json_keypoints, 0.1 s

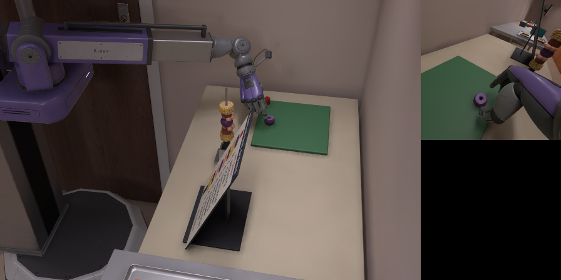R 761 121 64, 39 3 -92, 8 -100 0, 29, tips 15 14 122, 15 81 123, 6 37 87, -9 32 78, -18 32 70. Base. Camera 804 -1246 1030, -13 77 -63, 99 15 -3
{"arm": {"points": [714.8, 117.5, 174.5, 759.5, 146.0, 64.0, 763.4, 96.7, 64.0], "thumb": [14.7, 14.4, 122.1], "index": [15.4, 81.1, 122.8], "middle": [6.2, 36.6, 86.8], "ring": [-8.6, 31.7, 78.2], "little": [-18.2, 31.9, 70.5]}, "base": [0.0, 0.0, 0.000]}

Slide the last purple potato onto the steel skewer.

{"arm": {"points": [716.1, 117.3, 172.0, 760.8, 145.7, 61.5, 764.7, 96.6, 61.5], "thumb": [14.6, 14.3, 122.1], "index": [15.1, 81.6, 122.8], "middle": [6.4, 36.0, 87.4], "ring": [-8.7, 31.6, 77.6], "little": [-17.9, 32.2, 71.2]}, "base": [-0.2, -0.1, 0.000]}
